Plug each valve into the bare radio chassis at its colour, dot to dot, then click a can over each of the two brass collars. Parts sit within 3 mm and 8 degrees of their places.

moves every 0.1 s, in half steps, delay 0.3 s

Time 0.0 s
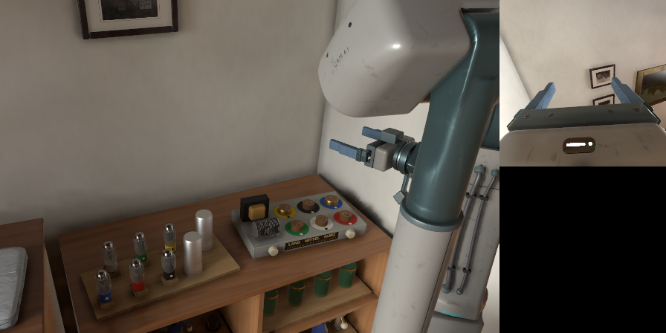C530 R559616486433507574426495433110e578555380

hold
B502500505
B507500517
B515500534
R498502502 B522501551
R496502502 B527502563
R496500500 B530502570
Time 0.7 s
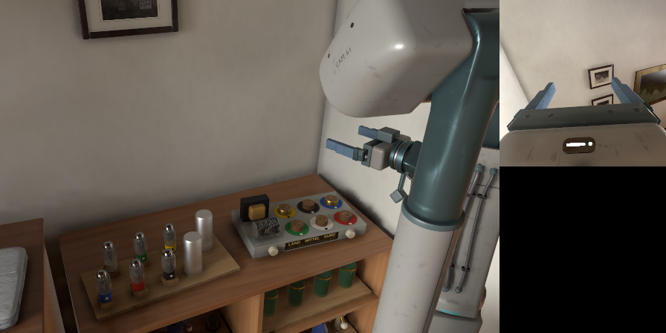C530 R556616487431507572428495431110e577555381

B531502570
B530502568
B527502562
B522501550
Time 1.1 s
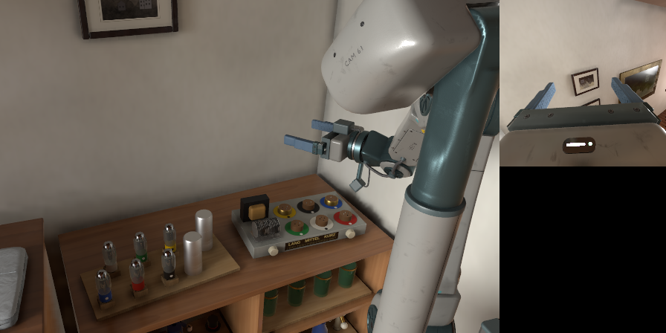C530 R529616493419507558442495419110e571555391

B516501534
B508500517
R504500500
hold
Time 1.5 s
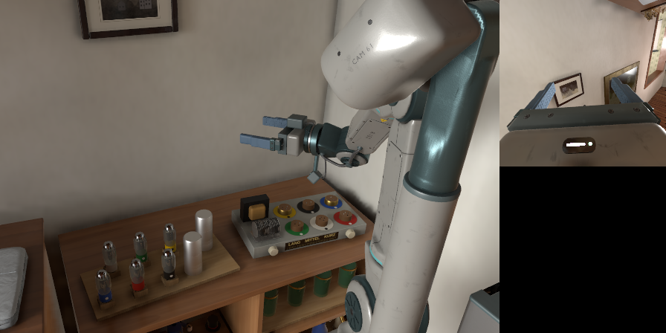C530 R504616493410507543457495410110e562555401

hold
R500500502
hold
hold
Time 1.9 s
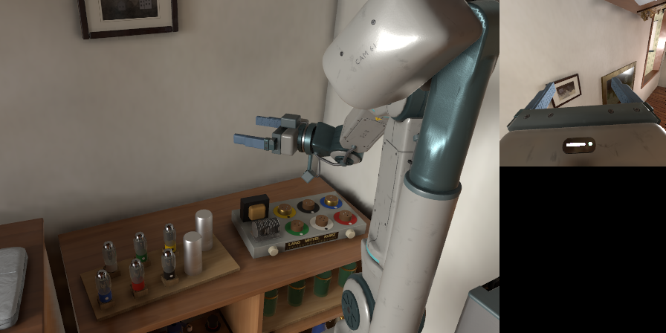C530 R503616493409507541458495409110e561555403

hold
R498500500
R486502498498498498500
R472508496496494496500
R454520491490486492500
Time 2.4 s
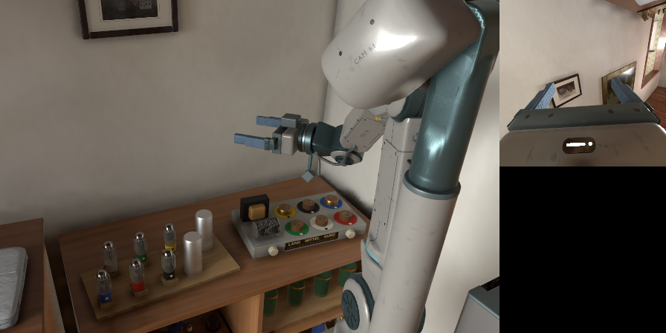C530 R503616493409507542458495409110e561555403

R444530489484480488500
R442536489480474484500
R448538487480472480500
R452538487482472478500
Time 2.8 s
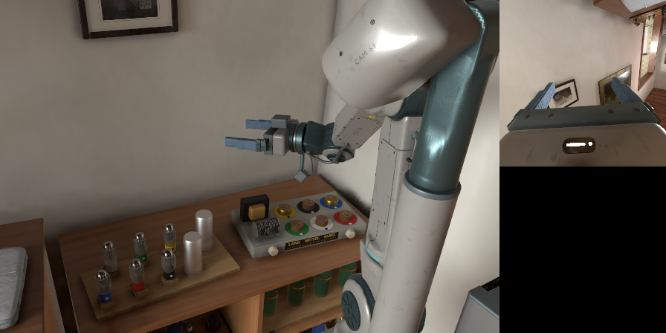C530 R495619492407513534464492407110e560555404

R456538487484472476500
R456538487488472476500
R456538487490472476500
R456538487490472474500
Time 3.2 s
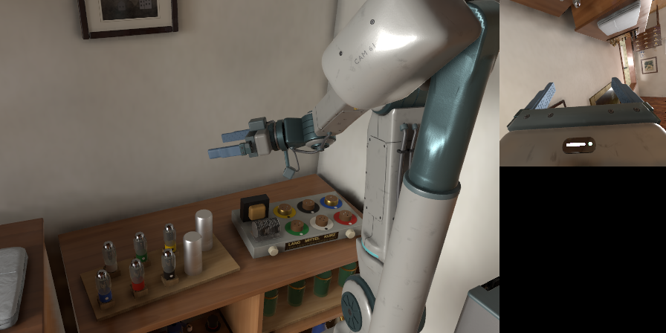C530 R485627489405530513482483403110e556556413

R458538489492472474493
R460538489494472474500
R462538489496472472492
R462538489500472472500
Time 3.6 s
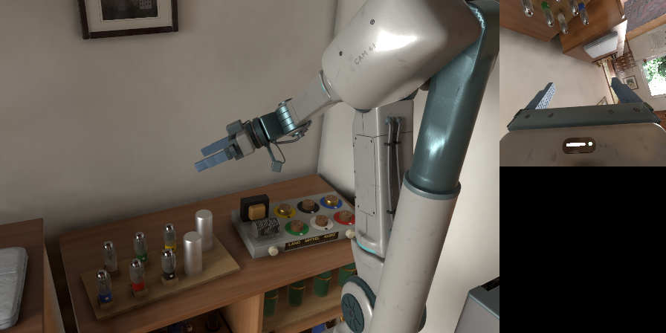C530 R475635487412547491498478403110e551559422

R462538489502472474495
R464536491502472474500
R464536493504472474495
R464536493506472474500
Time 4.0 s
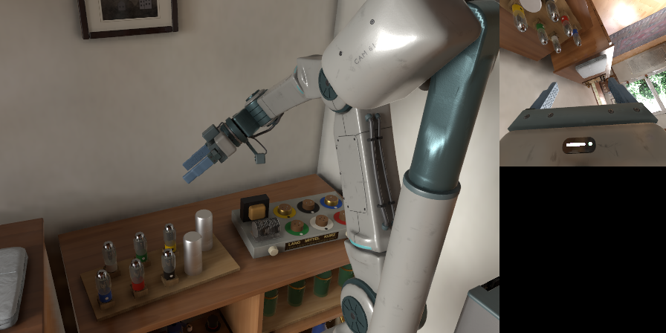C530 R467643485427563473514475404092e544563430

R466536492508472474495
R466536494510472476500
R466536496512472478495
R466534498514472478500
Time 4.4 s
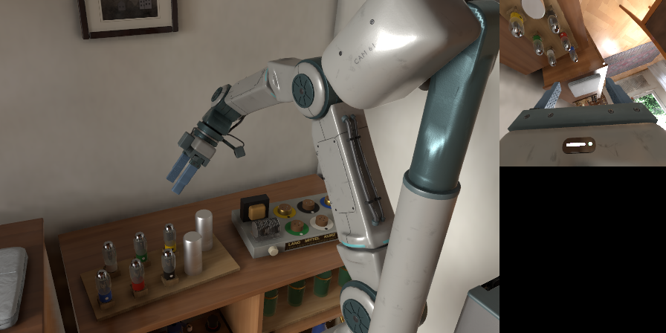C530 R459651483448576462528474408082e534569437

R466534496516470478495
R466534498516470480500
R468534498516470482495
R468532500518472482500
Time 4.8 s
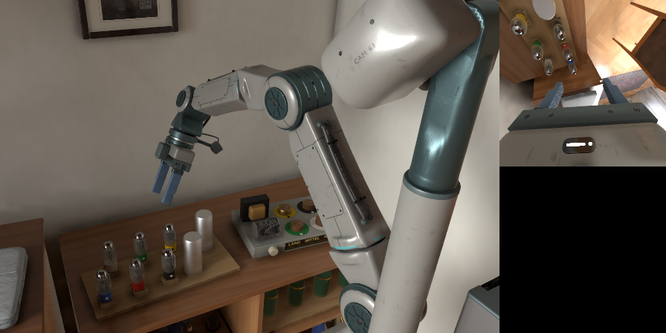C530 R452658482469587461543477413072e523576440

R468532500520470484495
R466532502520470484500
R466532502522470486500
R466532502522470488500
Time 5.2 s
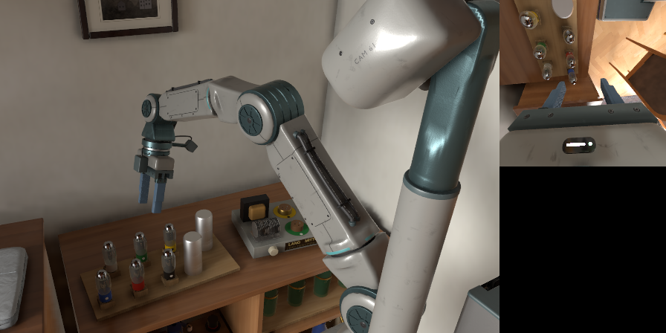C530 R445665482490594469558480421062e512583441

R466532504522470490500
R466532506522470490500
R466530504524470492497
R466530502524470492500
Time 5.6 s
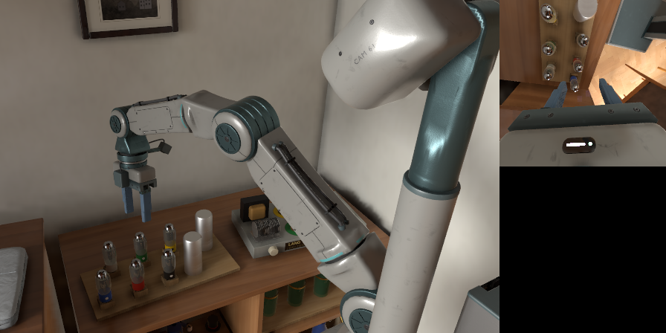C530 R439671482503598481571485432062e502590439

R466528504524470494500
R464530505524468496500
R464530505524468498500
R464530505524468498500
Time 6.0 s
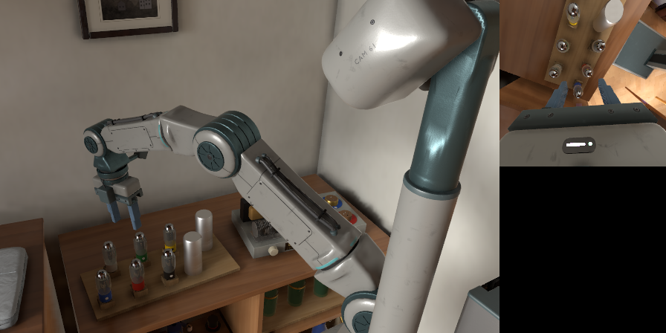C530 R431678483512599499584490447059e494596434

R464530505524470500500
R460536505522470500500
R458538505520472502500
R466536506514482502500
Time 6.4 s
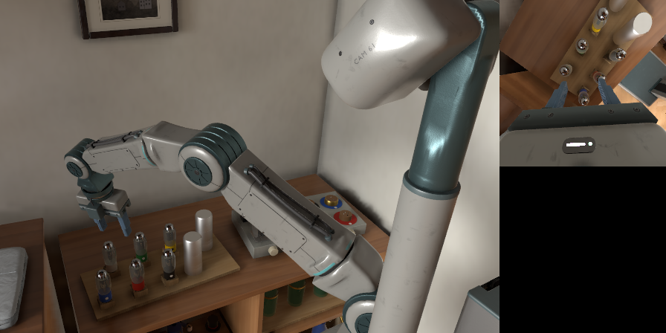C530 R423685484511597522595496469059e488600429

R480528506508490502500
R490514504
hold
hold
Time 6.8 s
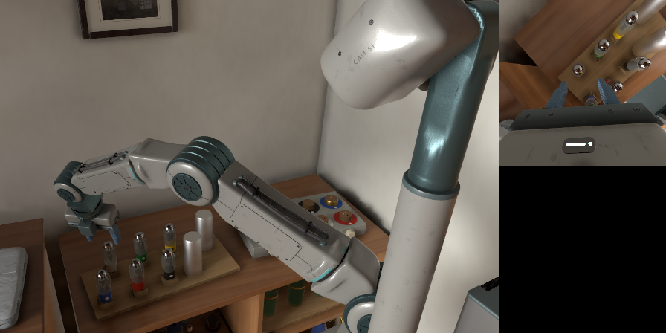C530 R415693485506593535599499485059e483605425

hold
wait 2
R500516512
R498536524
R500558532
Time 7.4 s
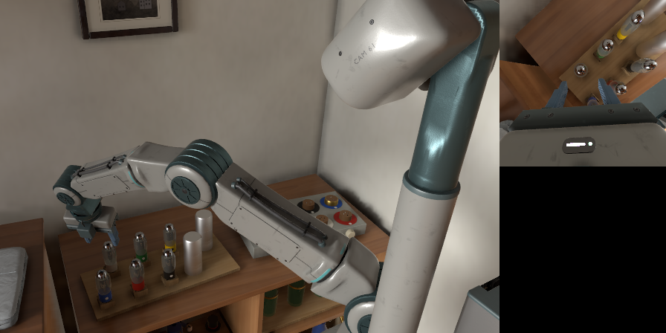C530 R414694486505593536599500486059e482606425

R502566532
R504566528
R504558524502500500493
R502548518
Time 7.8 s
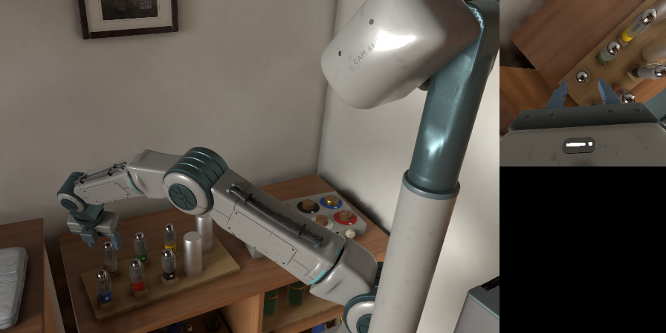C530 R414702491505593536599500486059e481612427

R502534514
R502520508
hold
hold
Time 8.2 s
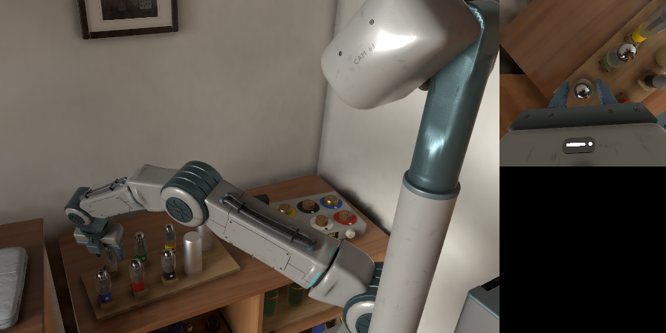C530 R414713495505593536599500486052e479621431

R500498500500500500460
R500500500500500500460
R500500500500500500460
hold
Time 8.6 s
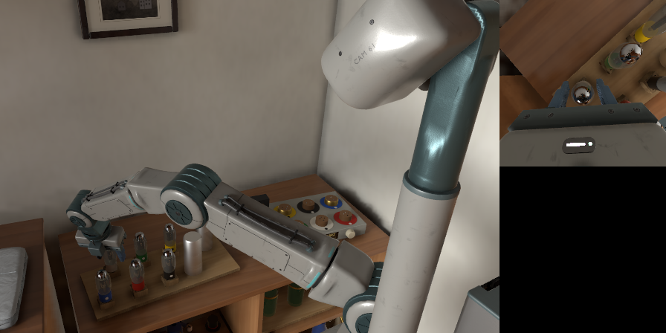C530 R415716496505593537599500486052e478623432

R502498500
R502488500
R500470500
R500440500500498500500
R504414502498496500500
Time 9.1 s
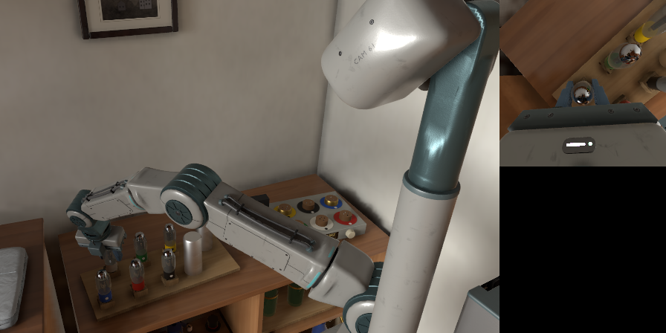C530 R415715496505593536599500486035e478623432

R512394504498490500500
R520390508498484500500
R532392512498478500500
R548400519498474500500
